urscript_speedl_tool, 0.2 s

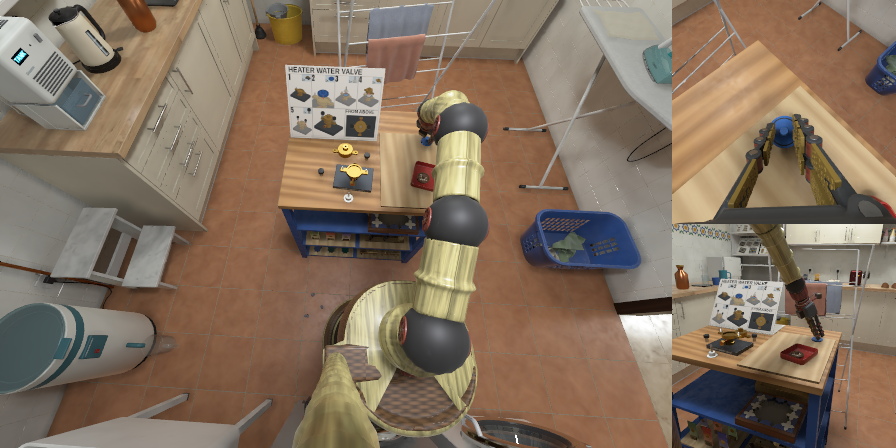R 434 911 849, 34 87 37, 73 0 -68, 28. Camera 957, 0 91 40, 100 0 0

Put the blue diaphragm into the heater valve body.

speedl(in_tool([0.001, -0.002, 0.002, 0.00, 0.00, 0.00]), a=5)
rq_move(241)
